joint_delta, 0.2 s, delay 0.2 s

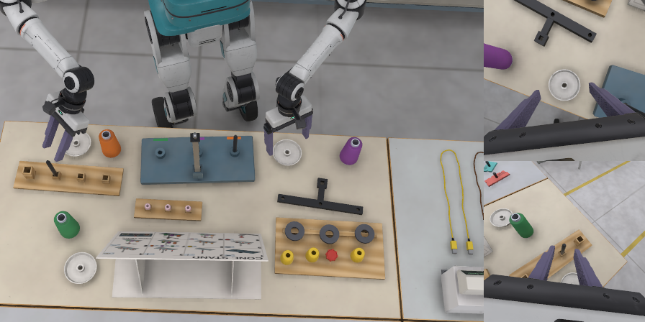R joints 115 84 -123 111 -125 83 -84, 439 -563 152, 25 -51 -82, -90 -44 0, 46. L joints 88 21 -101 78 -99 74 -110, 567 109 68, 17 3 -99, 18 -98 0, 116. Torso joints 354. Base. Camera 1273 -324 1677, -39 16 -91, 30 95 4

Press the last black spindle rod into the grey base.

R481493492480491472505500 L500499500499500500500500
